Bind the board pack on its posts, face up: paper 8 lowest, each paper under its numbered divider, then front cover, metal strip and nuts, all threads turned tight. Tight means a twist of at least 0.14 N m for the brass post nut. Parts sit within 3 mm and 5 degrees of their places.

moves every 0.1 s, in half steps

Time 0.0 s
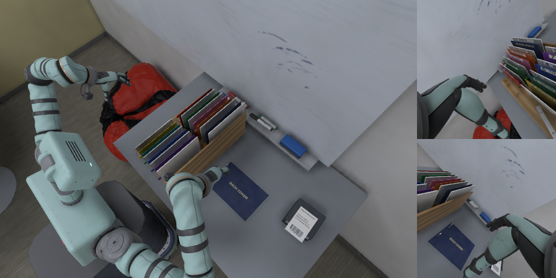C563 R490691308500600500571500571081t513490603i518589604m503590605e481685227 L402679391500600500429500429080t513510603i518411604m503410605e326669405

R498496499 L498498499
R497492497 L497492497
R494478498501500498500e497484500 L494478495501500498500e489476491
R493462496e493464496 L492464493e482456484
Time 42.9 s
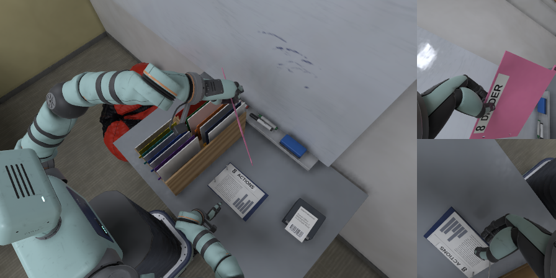C563 R492760303565535568476594475022t513522604i518556605m504557605e507690231 L505624338526591533406532486000t512466604i516457605m503457605e405618337

R500482506508502491500
R504464511516506482500
R508446518524510473500
R513432525532510464500
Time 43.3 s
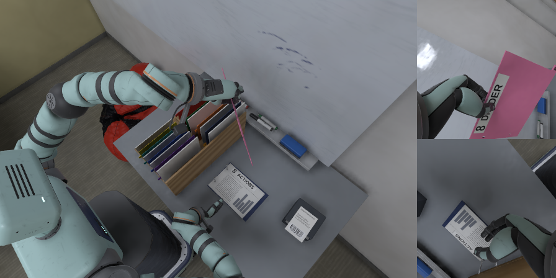C563 R494751306572514567490599490022t513522604i518556605m504557605e507692231 L505624338526591533406532487000t512466604i516457605m503457605e405618337

R515426529534512458500
R515424529533512457500
R516424530531512455500
R517424529532512454500
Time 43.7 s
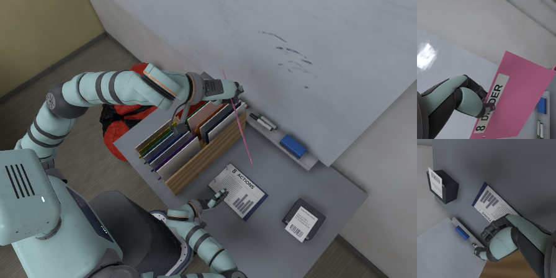C563 R499733312576474559523597513022t513522604i518556605m504557605e505699235 L505624338526591533406532486000t512466604i516457605m503457605e405618337

R517424529531512453500
R518422531528512453500e492512536
R518422531528512453500
R519422530527512451500
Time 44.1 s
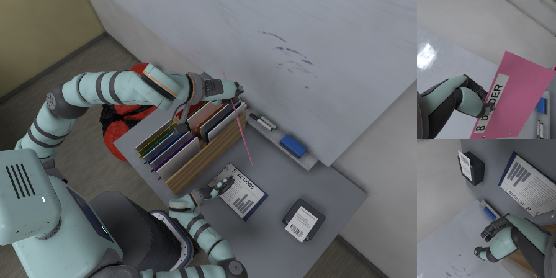C563 R503715318565437543556578528022t513522604i518556605m504557605e503702241 L505624338526591533406532486000t512466604i516457605m503457605e405618337

R519422530524512452500
R521422531522512450500
R522422530519510451500
R522422530519510451500e503464542
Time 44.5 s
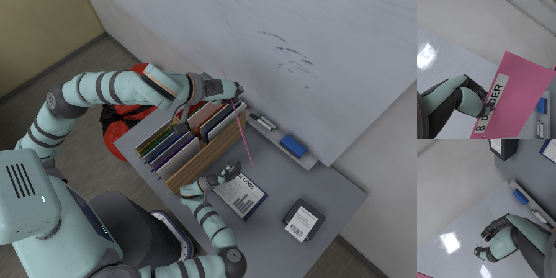C563 R508698324539412526583546533022t513522604i518556605m504557605e502699249 L505624338526591533406532486000t512466604i516457605m503457605e405618337

R522422530518512449500 Le498496496
R522418530515512449500
R522418530514510451500
R523418528512510450500
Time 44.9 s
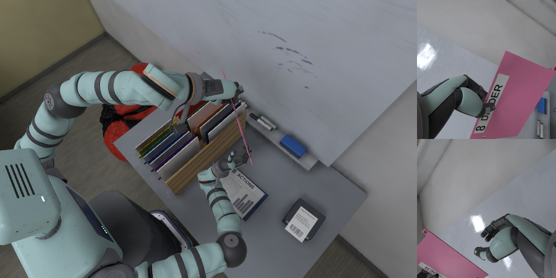C563 R512680331503401512596506528022t513522604i518556605m504557605e502690258 L505624338526591533406532486000t512466604i516457605m503457605e404617336

R520418526511510454500
R513422522509510463500
R502428515505506476500
R492436509502502489500
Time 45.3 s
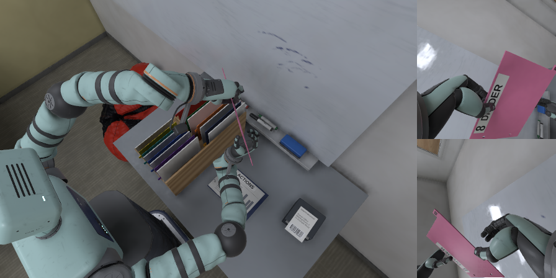C563 R514664335479403507596480522022t513522604i518556605m504557605e502681264 L505624338526591533406532486000t512466604i516457605m503457605e404617336

R486446504e503460505
R486456501t500503500i500497500m500497500
R490468502t500505500i500495500m500495500
R494478500i500495500m500495500
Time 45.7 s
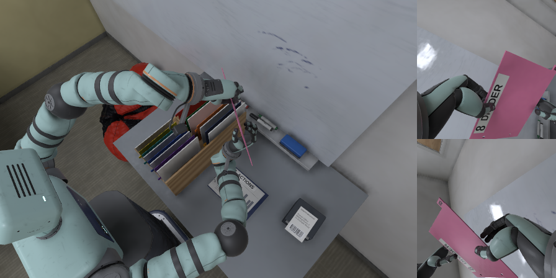C563 R512656336478403507596480522018t513524604i518554606m504554605e502674264 L505624338526591533406532486000t512466604i516457605m503457605e404617336

R494488500t500504500i500494500m500495500
Rt500504500i500494500m500495500
Rt500504500i500494500m500495500
Rt500504500i500494500m500495500
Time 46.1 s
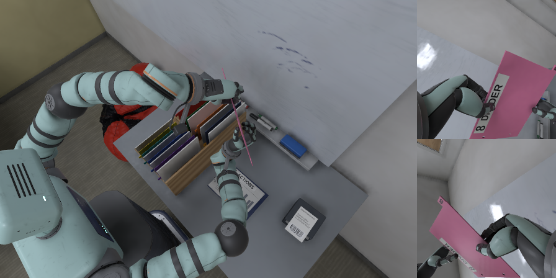C563 R512655336478403507596480522006t513529604i518547606m504548605e502673264 L505624338526591533406532486000t512466604i516457605m503457605e404617336

Rt500504500i500494500m500495500
Rt499504500m500495500
Rt499504500
Rt501511496i499492497m500497498
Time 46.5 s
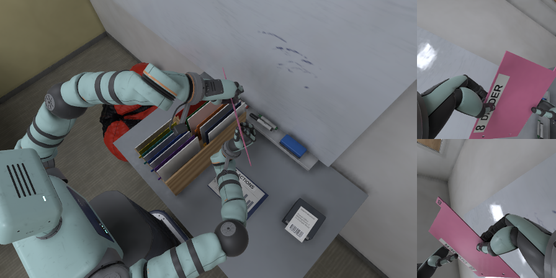C563 R512655336478403507596480522000t513531605i518542605m504543606e502673264 L505624338526591533406532487000t512466604i516457605m503457605e404617336

Rt503523489i498486493m500494496
Rt505531482i497480489m500491494
Rt504530483
Ri497479489m502490495
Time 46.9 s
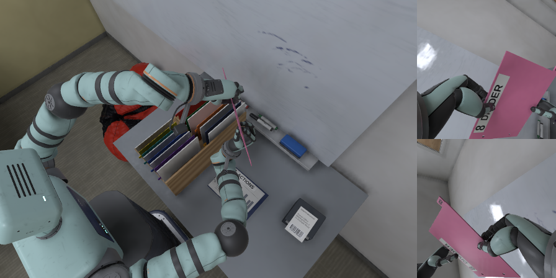C563 R512655336478403507596480522000t513533604i518542605m501542605e502673264 L505624338526591533406532487000t512466604i516457605m503457605e404617336

Ri497479488
R494498500
hold
hold
hold
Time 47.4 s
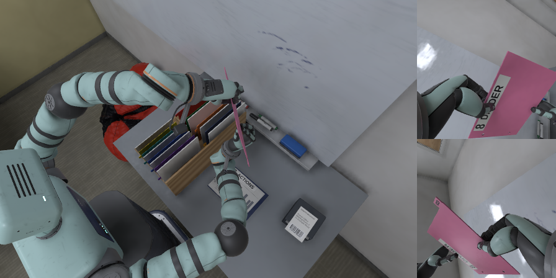C563 R512655336479403507596480522000t513533604i518541605m506543605e502673265 L505624338526591533406532487000t512466604i516457605m503456605e404617336

Lt500492497i500505498m500502498
Lt501500500i500501500m500501500
Lt500501500i500499500m500499500
Lt500501500i500498500m500498500
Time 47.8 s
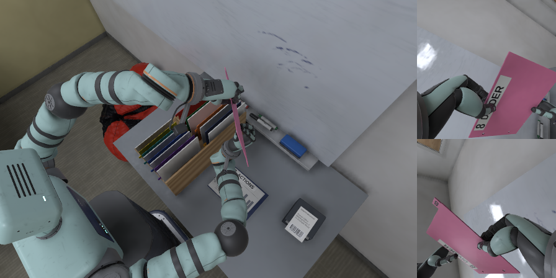C563 R512655336479403507596480522000t513533604i518541605m506543605e502673264 L505624338526591533406532486000t512469604i516456605m503455605e404617336

Rt505530484i497480489m498489494 Lt500501500i500497500m500497500
Lt500502500i500497500m500497500
Lt500506500i500493500m500493500
Rm501491494 Lt500507500i501494500
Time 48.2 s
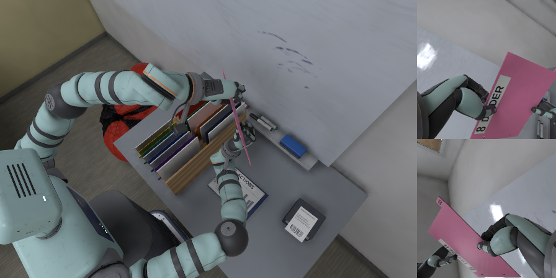C563 R512655336479403507596480522000t513533604i518541605m503542605e502674265 L505624338526591533406532486007t512472604i516453605m503452605e404617336

Lt501504500i501495500
hold
Rm498489494 L493488496
L487474491
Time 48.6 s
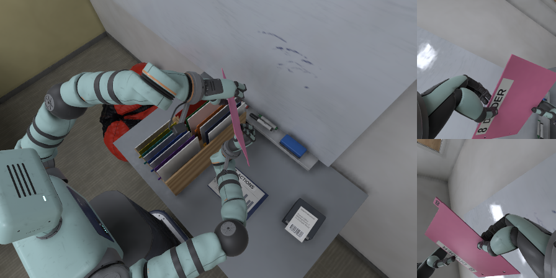C563 R512655336478403507596480522000t513533604i518541605m506543605e502674265 L505622337526591533406532487015t513476604i517448605m503447605e404617336

R494506495498498506500 L484470491500502500500i501499500
R489526491497496516500 L480476498501508498500t500499500
R483552486493492529500 L481510518501518498500
R479576482489488543500 L486560546503526500500
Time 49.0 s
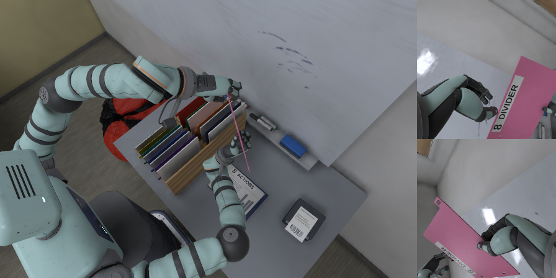C563 R511662334491401509596493526000t513534604i518542605m506543605e503678262 L502620338529590532406532493015t513475604i518447605m503447605e401616340

R477590477485486551500e505550470 L490594566504532498500
R477596475484484552500 L492608570504536498500
R477596472482484551500 L493612568503536500500
R478596470481484549500 L493610566503534500500e481582582
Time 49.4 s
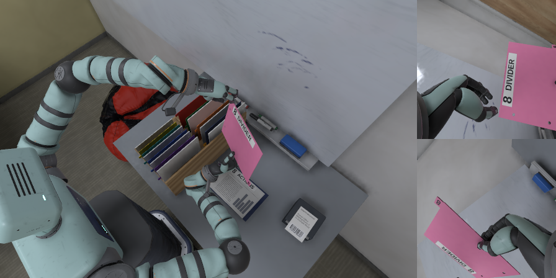C563 R507687328532409526585540535000t513534604i518542605m506543605e504689254 L502647354538589526408533522015t513475604i518447605m503447605e394628364

R479596469481486549500 L493610563504534498500e486588570
R479598469476486548500 L493612563503534497500e487602563
R480598472473484549500t506530483 L493614566503534497500e493608550
R481600473472486547500 L493614566504534498500e501616535
